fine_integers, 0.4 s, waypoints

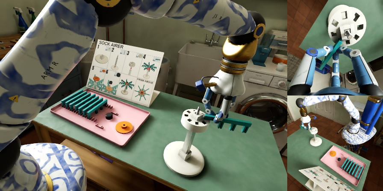R 573 -198 214, -1 -5 -100, 80 60 -3, 5, tips 0 -14 146, 6 6 145, -7 6 144. Camera 128 -316 514, 61 60 -53, 73 -68 8
57273,-19847,21407,13985,27942,-732,477,0,-1393,14610,590,587,14452,-674,582,14412

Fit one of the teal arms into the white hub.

57283,-19866,21492,13980,27928,-730,275,0,-1445,14663,594,603,14460,-678,597,14423
